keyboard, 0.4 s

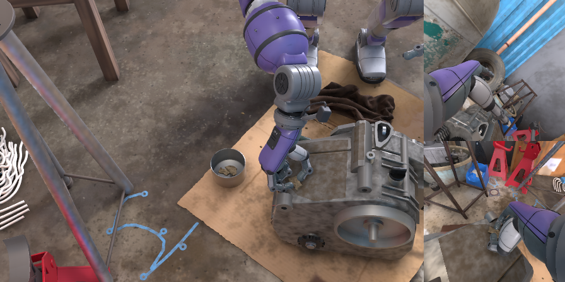R 86 892 507, 41 87 -26, -85 26 -45, 5, tips 18 32 106, 18 58 108, 7 44 66, -10 41 59. L 343 689 620, -76 9 -64, -64 11 76, 96, tips 15 12 123, 21 -106 124, 4 -106 125, -13 -107 122. Camera 1110, -8 81 58, 100 10 0

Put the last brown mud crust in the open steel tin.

R> d2 w2 x5 middle 0 1 -2 ring 0 1 -2
